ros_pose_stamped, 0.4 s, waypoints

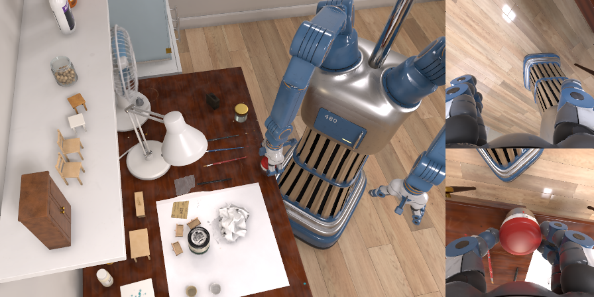R 401 -153 59, 0 0 -100, 63 78 0, 53, tips 0 -39 115, 16 36 117, -15 37 117. L 405 271 212, 0 0 -100, 0 -100 0, 115, tips 0 72 116, 15 -71 117, -15 -71 117. Camera 1139 86 1292, -47 -28 -84, -55 83 3
right_pose: {position: {x: 0.4011, y: -0.1532, z: 0.0593}, orientation: {x: 0.335, y: 0.942, z: -0.001, w: 0.000}}
right_gripper: {position: 0.0527}
right_thumb: {thumb_x: 0.0000, thumb_y: -0.0389, thumb_z: 0.1154}
right_index: {index_x: 0.0159, index_y: 0.0362, index_z: 0.1170}
right_middle: {middle_x: -0.0154, middle_y: 0.0365, middle_z: 0.1170}
left_pose: {position: {x: 0.4046, y: 0.2709, z: 0.2115}, orientation: {x: 1.000, y: 0.000, z: 0.000, w: 0.000}}
left_gripper: {position: 0.1146}
left_thumb: {thumb_x: 0.0000, thumb_y: 0.0720, thumb_z: 0.1156}
left_index: {index_x: 0.0152, index_y: -0.0707, index_z: 0.1173}
left_middle: {middle_x: -0.0152, middle_y: -0.0707, middle_z: 0.1173}

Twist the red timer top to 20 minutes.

right_pose: {position: {x: 0.4031, y: -0.1526, z: 0.0554}, orientation: {x: 0.328, y: 0.945, z: -0.001, w: 0.000}}
right_gripper: {position: 0.0378}
right_thumb: {thumb_x: 0.0000, thumb_y: -0.0273, thumb_z: 0.1129}
right_index: {index_x: 0.0147, index_y: 0.0271, index_z: 0.1154}
right_middle: {middle_x: -0.0144, middle_y: 0.0271, middle_z: 0.1151}
left_pose: {position: {x: 0.4053, y: 0.2708, z: 0.2112}, orientation: {x: 1.000, y: 0.000, z: 0.000, w: 0.000}}
